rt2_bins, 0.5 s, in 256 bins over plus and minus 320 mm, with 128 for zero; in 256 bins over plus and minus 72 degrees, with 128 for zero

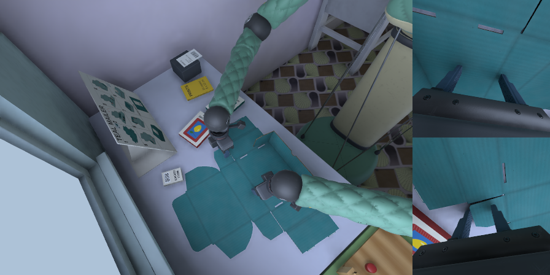R 774 -223 22, 1 9 -100, 14 99 9, 42. L 747 -16 17, -5 -34 -94, 99 -15 0, 79. Base. Camera 988 110 839, -21 -45 -87, -79 60 -12

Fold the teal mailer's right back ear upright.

0 129 138 145 128 128 128 163 128 128 128 128 128 128 70 128 128 128
